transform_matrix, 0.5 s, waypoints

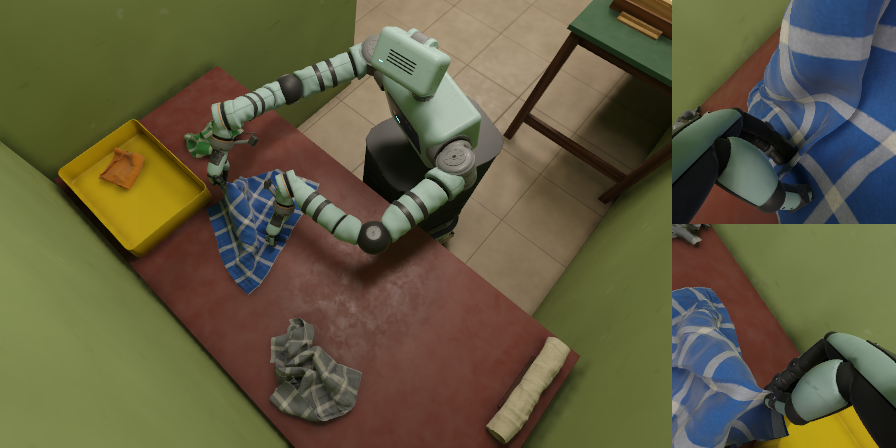R 731 -55 163, 7 5 -100, 80 60 9, 0, tips 13 32 104, 18 39 104, 4 36 103. L 647 103 13, 1 -1 -100, -77 -64 0, 32, tips 13 -16 105, 18 -59 105, 3 -61 105. Base. Camera 697 606 1178, -19 -36 -91, -90 44 1
right matrix: -0.599 0.798 0.070 0.731 0.801 0.597 0.052 -0.055 0.000 0.088 -0.996 0.163; gripper: 0.000; thumb: 0.013 0.032 0.104; index: 0.018 0.039 0.104; middle: 0.004 0.036 0.103
left matrix: 0.643 -0.766 0.005 0.647 -0.766 -0.643 -0.006 0.103 0.008 0.000 -1.000 0.013; gripper: 0.032; thumb: 0.013 -0.016 0.105; index: 0.018 -0.059 0.105; middle: 0.003 -0.061 0.105
base: 0.000 0.000 0.000

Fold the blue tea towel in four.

right matrix: -0.600 0.797 0.070 0.731 0.800 0.598 0.052 -0.055 0.000 0.087 -0.996 0.163; thumb: 0.018 0.064 0.084; index: 0.014 0.015 0.089; middle: 0.005 0.027 0.097
left matrix: 0.643 -0.766 0.002 0.647 -0.766 -0.643 -0.007 0.103 0.007 0.003 -1.000 0.010; gripper: 0.016; thumb: 0.013 -0.024 0.105; index: 0.018 -0.049 0.105; middle: 0.003 -0.053 0.106
